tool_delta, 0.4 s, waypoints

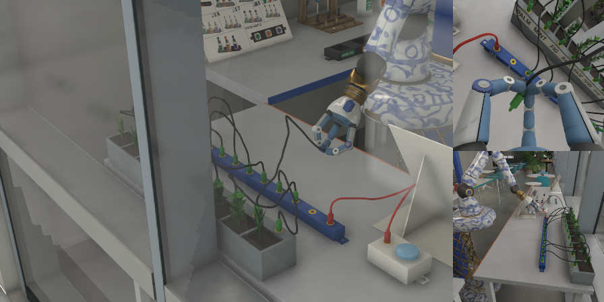R 197 862 1594, -54 70 -47, -72 -8 69, 2, tips 0 -14 132, 2 2 133, -9 6 131. Base. Camera 1013, -2 47 88, 100 5 0

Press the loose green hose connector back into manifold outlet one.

R604478517494569500498t500509495i488492489m510493492 B500500500
